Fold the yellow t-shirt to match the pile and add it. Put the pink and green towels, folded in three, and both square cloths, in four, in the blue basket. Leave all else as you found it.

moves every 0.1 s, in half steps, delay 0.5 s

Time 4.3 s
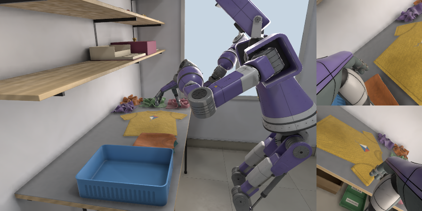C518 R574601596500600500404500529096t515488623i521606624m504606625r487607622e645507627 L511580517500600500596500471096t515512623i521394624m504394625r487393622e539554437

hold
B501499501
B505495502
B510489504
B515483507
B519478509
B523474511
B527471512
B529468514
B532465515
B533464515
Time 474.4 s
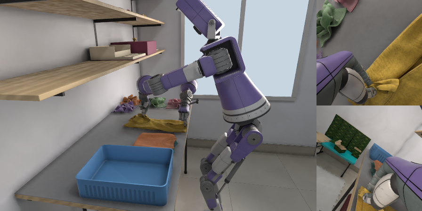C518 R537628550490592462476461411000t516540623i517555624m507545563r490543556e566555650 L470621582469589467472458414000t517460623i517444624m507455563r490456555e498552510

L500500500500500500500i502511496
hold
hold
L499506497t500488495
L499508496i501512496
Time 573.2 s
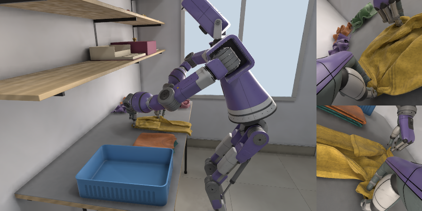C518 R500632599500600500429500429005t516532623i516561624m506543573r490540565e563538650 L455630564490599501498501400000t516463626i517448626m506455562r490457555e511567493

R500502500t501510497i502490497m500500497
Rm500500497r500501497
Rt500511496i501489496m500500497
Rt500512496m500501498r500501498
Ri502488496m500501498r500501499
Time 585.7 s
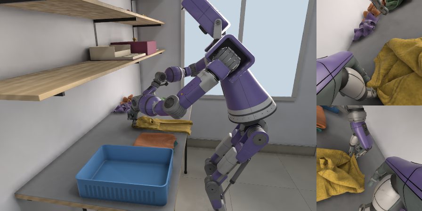C518 R477611603493600501414494449026t515518624i515575625m507544574r490540566e569566640 L454629564489599502551507414000t515463626i517448626m506455562r490457555e518576485

R476516483499524504500e490542416 L498500499502474501500
R484508490e494522447 L498500499502484501500
R493502495501506503500e497508480
Re499500497 L499498502500500500500
hold
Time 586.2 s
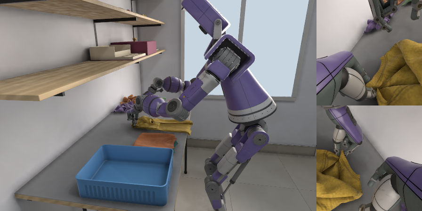C518 R468619599491600502405492470026t515518624i515575625m507544574r490540566e566586616 L454629565490599503571509430000t514463626i517448626m506455562r490457555e522580487

hold
hold
R495508496499504496500
R489518494500506489500t500501500e478502473
R486526491498508487500e472502460
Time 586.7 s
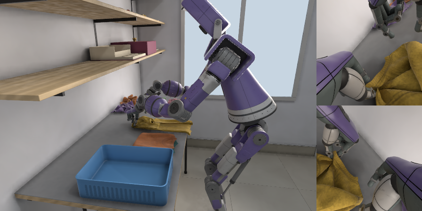C518 R465620597490599502403490479026t515518624i515575625m507544574r490540566e566589609 L454629565490599503577510437000t514463626i517448626m506455562r490457555e523581488

R486526491498510489500i500499500e474500461
R489524494498510489500e475498468
R491526495498508489500e477498470
R495520496500504494500
R499516497501502498500
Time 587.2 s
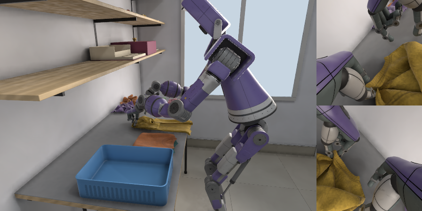C518 R464624596496600502402496483025t515519624i515575625m507544574r490540566e562589604 L454629565490599502577510437000t514463626i517448626m506455562r490457555e523581488

R502516501
R502516501
R500514500
R500510500
hold
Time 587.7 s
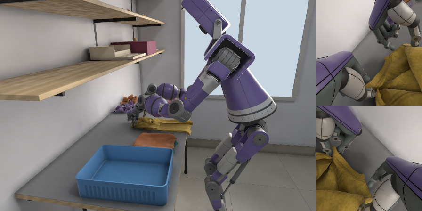C518 R462630595503600500401503489025t515519624i515574625m507544574r490540566e558589598 L454629565490599502577510437000t514463626i517448626m506455562r490457555e523581488

R500502500
Rt500502501i499498500
Rt500503500i500496499
Rt501511498i501489498m500500498r500500498
Rt501519496i502482496m500500497r500500497
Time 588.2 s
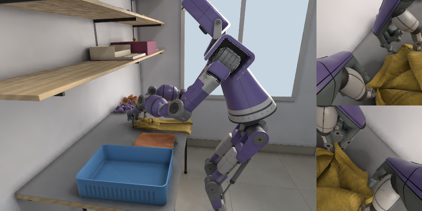C518 R462632595503600500401503489025t515519624i515574625m507544574r490540566e558589598 L454629565489599502577510437000t514463626i517448626m506455562r490457555e523581488

Rt502518496i502484496m500500497
Rt501513497i501488497m500500497r500500497
Rt501508498i501493498m500500497r500500497
Rt501507498i501493498m500500497
Rt500508498i501493498m500500497r500500497
Rt500509498i501492498m500500497
Ri501491498m500500497r500501497
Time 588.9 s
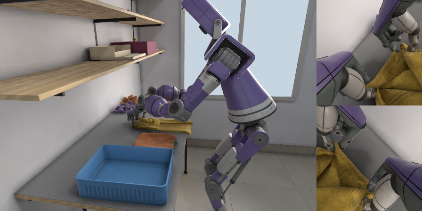C518 R462632595503600500401503489000t516536621i517556622m507544571r490540563e558589598 L454629565490599502577510437000t514463626i517448626m506455562r490457555e523581488

Rt501510497i502490497m500500497
Rt501511496i502489496r500501498
Rt501512496i502489496m500501498r500501498
hold
Rr500501499
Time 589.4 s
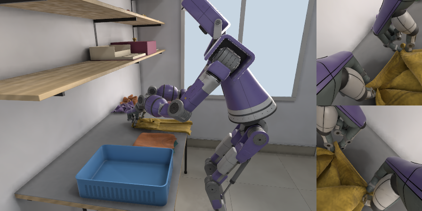C518 R462632595503600500401503489000t516538622i517555623m507544566r490540559e558589598 L454629565489599502577510437000t514463626i517448626m506455562r490457555e523581488

R501502498t501513496i502488495
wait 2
Ri501487495
hold
Rt501513495
Rt501514495
hold
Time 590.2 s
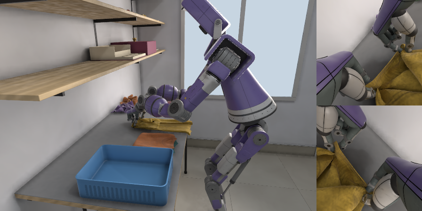C518 R462632594503600500401503489000t516538623i516555624m507545563r490543556e558589598 L454629565489599502577510437000t514463626i517448626m506455562r490457555e523581488

hold
Ri502486494
hold
R502500501
R502492501501496504500 L501496498502500501500
R504486501499492510500 L503490499504500499500
R504480499498490512500 L504486499
R506478500498490512500 L505486498504500499500
R506474502498492512500 L505484498
R506474500498492512500 L505484498504498501500
R506472500497490509500 L505480498504498499500
R508472501497492509500 L508480496504500499500
R511470500498496512500 L510474497507500505500
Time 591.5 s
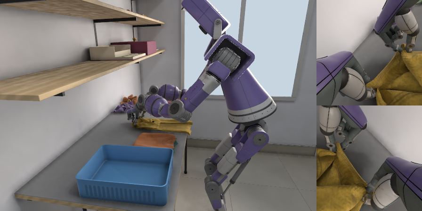C518 R463629594497600500401496483000t516538623i516554624m507545563r490543556e562591600 L455627565490599505577511437000t514463626i517448626m506455562r490457555e523581486

R513468498497498514500 L515472495509500510500e510506472
R516464497496498516500 L517466493509500512500
R518464496495500513500 L521464495509500512500
R523464495495500513500e529512491 L525462494509500512500
R525462496497500514500e530514487 L528462493509500510500
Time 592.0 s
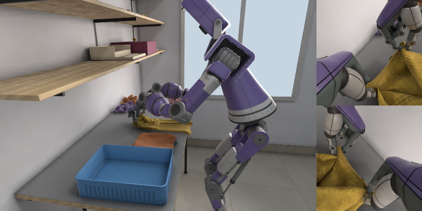C518 R465622595487599497404486476000t516539623i516554624m507545563r490543556e567592603 L456622564489599509577514438000t514463626i517448626m506455562r490457555e525582483

R527464495497500514500e530514481 L528462493509500510500
R527464495495500513500e529512483 L528462493509500512500
R530466494495500513500e533508491 L532464492509500512500
R534466493497500514500 L538466490509500512500
R541466493497500514500 L544466490509500510500
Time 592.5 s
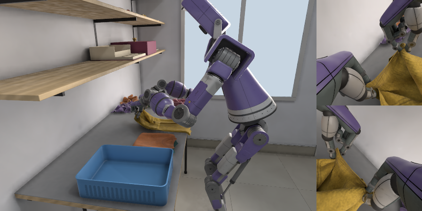C518 R469612594474596493407473476000t516539623i516555624m507545563r490543556e575595602 L462612563479596517575527440000t514463626i517447626m506455562r490457555e529585475

R544466490497500514500 L546466489509500510500
R544466490495500513500 L546468489509500512500
R539470491496500511500 L542472490507500511500
R534478493498500512500 L537476492507500511500
R527482495498500512500e540500501 L528482493507500509500
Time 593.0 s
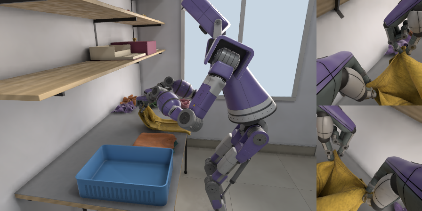C518 R477602592461592491411460477000t516539623i516555624m507545563r490543556e585597599 L470602561469592525572540443000t514463626i517447626m506455562r490457555e536588469

R516490497497500508500e526498505 L517492495506500506500
Re508500503
hold
hold
hold
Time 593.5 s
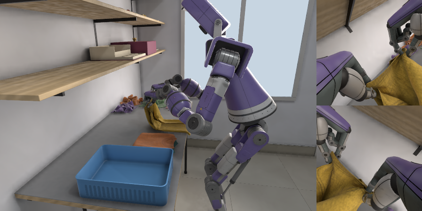C518 R487594589451586488416449479000t516539623i516555624m507545563r490543556e597598597 L481594558460586531567551446000t514463626i517447626m506455562r490457555e545591464

hold
L500500500
hold
hold
B497500500
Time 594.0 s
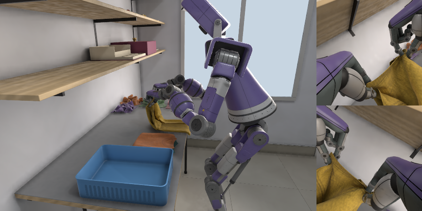C518 R488593589449585487417447479000t516539623i516555624m507545563r490543556e598598597 L482593558459585533566553447000t514463626i517447626m506455562r490457555e546591464

B487500500
B471500500
B457500500
B448500500
B446500500
B453500500
B466500500
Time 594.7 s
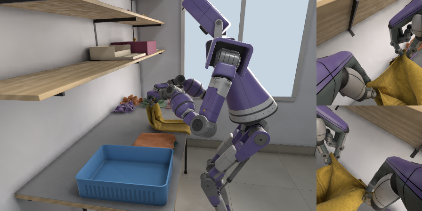C518 R492594588450585487417448479000t516539623i516555624m507545563r490543556e603598596 L486594557459585533567553447000t514463626i517447626m506455562r490457555e551591463

B482500500
hold
hold
hold
hold
